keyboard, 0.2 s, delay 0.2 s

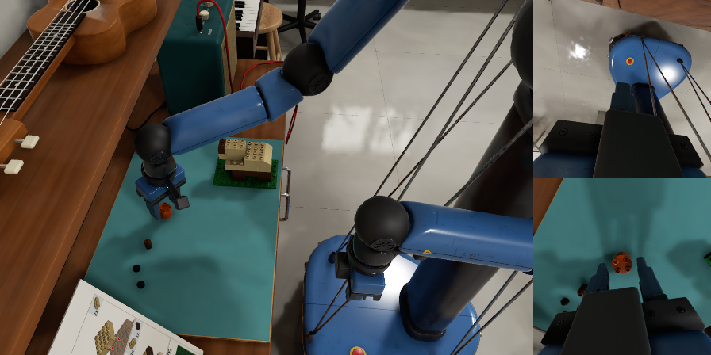R -226 766 573, -11 99 9, 67 0 75, 45. L 168 703 332, 0 100 0, 7 0 100, 0. Base. Camera 1510, 1 76 65, 100 -1 0

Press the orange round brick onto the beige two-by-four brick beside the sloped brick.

R> f3
